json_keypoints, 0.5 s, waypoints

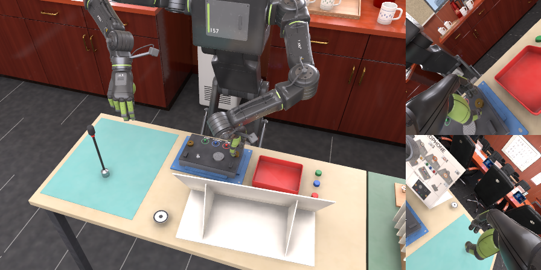R 540 -193 1060, 0 0 -100, 95 32 0, 27, tips 15 27 124, 24 69 126, 6 69 125, -10 40 66, -21 39 59. L 429 137 881, 0 0 -100, 98 -17 0, 30, tips 15 -24 124, 24 -70 125, 6 -70 125, -10 -40 66, -22 -39 59. Base. Camera 1281 319 1789, -68 -24 -69, -32 95 -2
{"right": {"points": [540.1, -193.0, 1180.0, 517.4, -200.9, 1060.1, 562.0, -185.6, 1059.9], "thumb": [15.3, 26.8, 123.8], "index": [23.6, 68.6, 125.6], "middle": [5.9, 69.4, 125.3], "ring": [-10.1, 40.1, 65.6], "little": [-21.2, 39.0, 59.5]}, "left": {"points": [429.4, 137.1, 1001.4, 454.2, 132.5, 881.4, 404.5, 141.3, 881.4], "thumb": [14.8, -24.2, 124.3], "index": [24.0, -69.7, 125.0], "middle": [5.9, -69.7, 125.4], "ring": [-9.5, -40.1, 66.1], "little": [-21.6, -39.1, 59.4]}, "base": [0.0, 0.0, 0.000]}

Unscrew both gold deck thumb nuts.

{"right": {"points": [450.5, -69.1, 1077.0, 425.3, -62.8, 957.0, 475.7, -74.0, 957.0], "thumb": [15.2, 23.3, 124.0], "index": [23.6, 69.5, 125.9], "middle": [5.9, 69.9, 125.6], "ring": [-10.3, 40.7, 65.4], "little": [-21.2, 39.1, 60.2]}, "left": {"points": [429.7, 137.4, 1001.1, 454.2, 132.9, 881.1, 405.2, 141.6, 881.1], "thumb": [15.5, -24.5, 124.0], "index": [24.0, -68.9, 125.0], "middle": [5.9, -69.6, 124.6], "ring": [-9.5, -40.1, 66.2], "little": [-21.6, -38.9, 59.4]}, "base": [0.1, -0.2, 0.000]}
